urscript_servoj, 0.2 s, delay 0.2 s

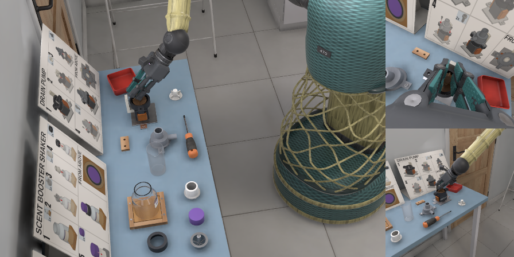R joints 146 30 19 114 -111 -43 -74, 820 -318 116, 65 -27 -72, -39 -92 -1, 16. Torso joints 486. Camera 1584 916 1433, -43 -53 -73, -73 68 -6
servoj([2.5552, 0.5156, 0.3372, 1.9957, -1.9413, -0.7532, -1.2884])
rq_move(219)
set_torso([0.486])

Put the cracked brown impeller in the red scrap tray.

servoj([2.6599, 0.5757, 0.2880, 1.9985, -1.8496, -0.7557, -1.4242])
rq_move(252)
set_torso([0.487])
